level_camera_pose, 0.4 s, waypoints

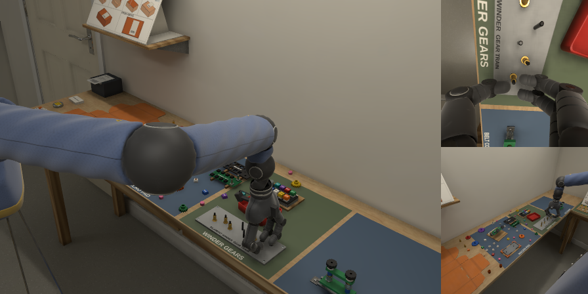R 132 875 1005, 9 100 0, 65 -6 75, 13, tips 0 -19 158, 15 17 160, -15 17 160. Base. Camera 1699, 1 49 87, 100 -1 0
R533719501509600500565494575013t500500500i500500500m500500500 B500500500

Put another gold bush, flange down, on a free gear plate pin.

R524709513509600500544496590019t500497500i500503500m500503500
